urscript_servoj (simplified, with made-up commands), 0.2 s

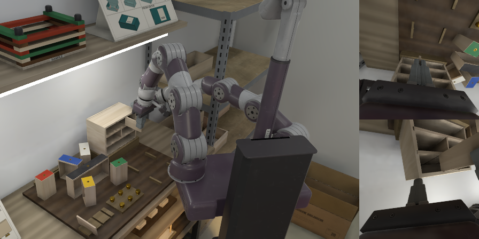R joints -33 67 8 45 -94 -37 74, 585 311 235, 24 87 -44, -96 27 0, 0. L joints 12 21 20 99 -10 31 39, 468 296 200, 13 12 -98, -69 73 0, 4. Torso joints 761. Base. Camera -866 490 1042, 83 -23 -51, -22 -97 8
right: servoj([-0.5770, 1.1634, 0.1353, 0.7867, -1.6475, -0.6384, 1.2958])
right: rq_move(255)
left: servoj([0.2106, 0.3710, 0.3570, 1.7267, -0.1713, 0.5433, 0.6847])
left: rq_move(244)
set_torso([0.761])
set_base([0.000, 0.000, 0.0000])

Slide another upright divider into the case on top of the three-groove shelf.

right: servoj([-0.5785, 1.1797, 0.1261, 0.7823, -1.6715, -0.6347, 1.3175])
right: rq_move(254)
left: servoj([0.2164, 0.3798, 0.3532, 1.7150, -0.1731, 0.5467, 0.6817])
left: rq_move(255)
set_base([0.000, 0.000, 0.0005])
